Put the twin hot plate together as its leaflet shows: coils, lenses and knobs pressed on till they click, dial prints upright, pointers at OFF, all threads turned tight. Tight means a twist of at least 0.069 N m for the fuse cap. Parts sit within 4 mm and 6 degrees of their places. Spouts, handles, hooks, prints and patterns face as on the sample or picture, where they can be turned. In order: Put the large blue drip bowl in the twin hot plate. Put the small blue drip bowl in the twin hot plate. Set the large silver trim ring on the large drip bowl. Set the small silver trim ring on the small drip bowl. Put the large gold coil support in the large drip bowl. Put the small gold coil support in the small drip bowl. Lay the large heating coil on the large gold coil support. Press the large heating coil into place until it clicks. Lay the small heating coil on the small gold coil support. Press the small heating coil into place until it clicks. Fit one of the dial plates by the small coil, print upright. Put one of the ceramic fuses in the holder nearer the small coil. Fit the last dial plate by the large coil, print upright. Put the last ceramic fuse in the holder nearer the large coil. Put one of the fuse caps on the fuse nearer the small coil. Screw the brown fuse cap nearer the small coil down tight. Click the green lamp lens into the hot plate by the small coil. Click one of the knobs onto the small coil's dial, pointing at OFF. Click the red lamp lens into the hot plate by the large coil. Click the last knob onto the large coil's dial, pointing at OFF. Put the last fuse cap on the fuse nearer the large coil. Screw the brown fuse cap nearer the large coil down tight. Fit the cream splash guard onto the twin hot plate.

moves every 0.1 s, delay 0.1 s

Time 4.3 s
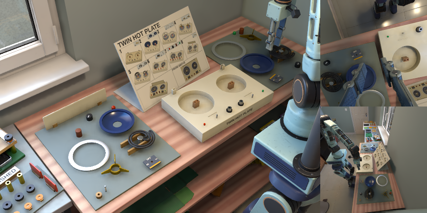C542 R614717579501600498422499437031e615603503

R482539538
R482539538
R482539538
R483539535
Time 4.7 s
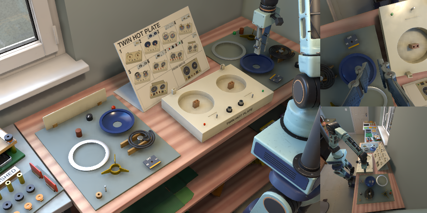C542 R607732594501600498422499437023e611615523

R485538530
R491532519
R497523507
R500512501
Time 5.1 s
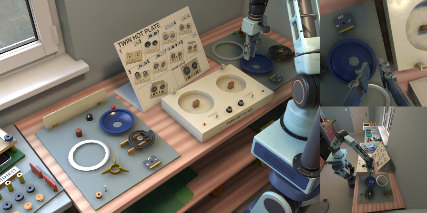C542 R600750608501600498422499437023e608628537

hold
hold
hold
hold
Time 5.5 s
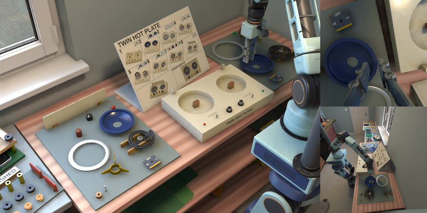C542 R600753608501600499422500437023e608629538

R500508499
R499517498
R499523498
R499525498
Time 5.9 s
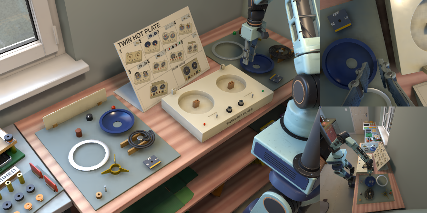C542 R600756608501600499422500437023e608631539

R499521499500500501500
R499515500
hold
R500502500
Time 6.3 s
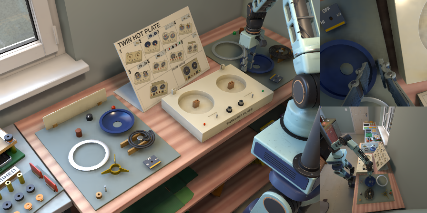C542 R600765607500600499422499437023e608635543

hold
hold
R500500500500500500477
hold
hold
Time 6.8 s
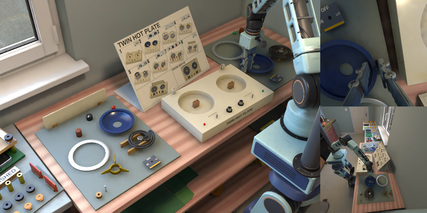C542 R600765607500600499422499437022e608635543

hold
hold
hold
R500496500
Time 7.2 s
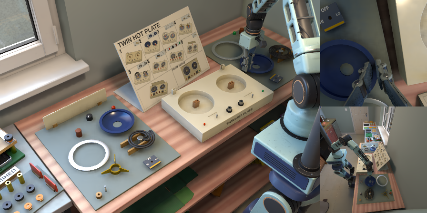C542 R600765607500600499422499437011e608635543

R500489500
R496479495
R488469487
R479465479
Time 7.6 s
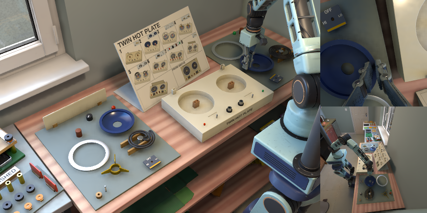C542 R599761607500600499422499437010e608632541

R471468471
R466474466
R464480464
R462485461
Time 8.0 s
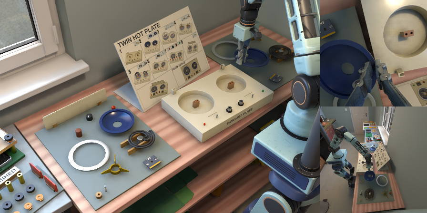C542 R588747595500600500422500437010e603620529

R461490460
R461495461
R461498461
R460500460
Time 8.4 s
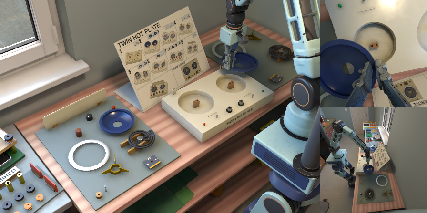C542 R571742579500600500422500437010e596613518

R460500460
R460500460
R461500461
R461499461
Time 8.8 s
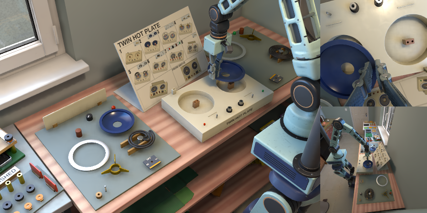C542 R556742564500600500422500437010e590611509

R461499460
R461500460
R461500460
R463503463
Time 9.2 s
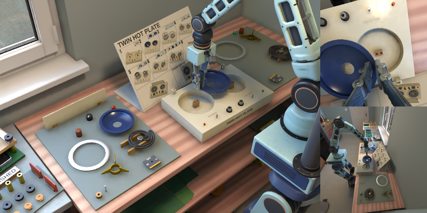C542 R537742544500600500422500437010e583610502

R468507468
R477511478
R489515490500500500500
R498513497
